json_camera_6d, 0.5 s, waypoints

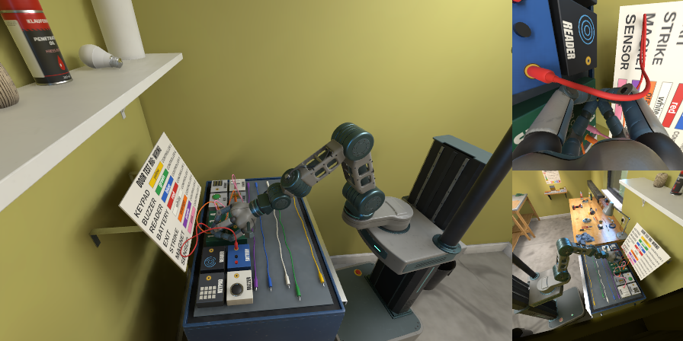R -142 215 840, -83 50 24, -45 -86 23, 6, tips 0 -13 156, 13 0 156, 0 13 157, -13 0 157. Base. Camera 1676, -1 -83 -55
{"arm": {"position": [-0.142, 0.215, 0.840], "rotation": [-0.323, -0.085, -0.943, -0.446, -0.865, 0.231], "gripper": 0.006, "thumb": [0.000, -0.013, 0.156], "index": [0.013, 0.000, 0.156], "middle": [0.000, 0.013, 0.157], "ring": [-0.013, 0.000, 0.157]}, "base": [0.000, 0.000, 0.000]}

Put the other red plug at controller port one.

{"arm": {"position": [-0.139, 0.219, 0.842], "rotation": [-0.334, -0.082, -0.939, -0.443, -0.866, 0.233], "gripper": 0.000, "thumb": [0.000, -0.012, 0.154], "index": [-0.019, 0.000, 0.132], "middle": [0.000, -0.020, 0.132], "ring": [-0.006, 0.000, 0.150]}, "base": [0.000, 0.000, 0.000]}
